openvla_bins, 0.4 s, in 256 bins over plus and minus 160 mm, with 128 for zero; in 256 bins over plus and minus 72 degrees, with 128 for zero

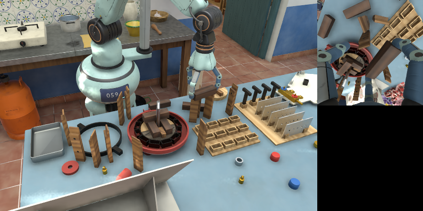R 152 -67 944, -1 81 58, 52 50 -69, 103, tips 0 -56 148, 56 26 147, -55 26 147. Base. Camera 687, 1 -81 -59

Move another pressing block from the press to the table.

188 71 171 128 119 121 159 128 128 128 128 128 128 128 128 128 128 128 128
